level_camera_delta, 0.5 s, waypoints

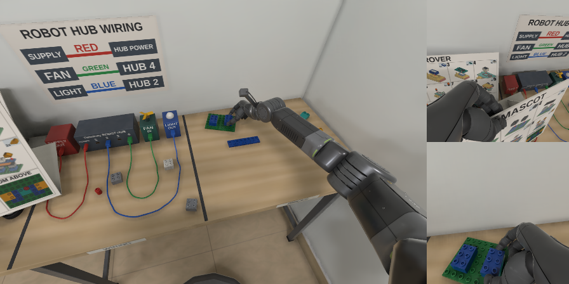R 75 536 623, -62 78 9, 16 1 99, 28, tips 15 17 124, 15 74 125, 7 45 63, -10 42 56, -22 42 51. L -636 221 244, 65 76 -2, 30 -29 -91, 0, tips 16 -41 124, 21 -53 126, 5 -51 124, -12 -48 121, -28 -50 110. Base. Head -9 45. Camera 572, 1 74 67, 100 -1 0

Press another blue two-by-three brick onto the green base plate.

R501507498501499501485t501518496i502483496m500499500r500500500l501498501 L500499500500500500500t503462477i497526486m500509495r501505497l500499500 B501500500 E500500
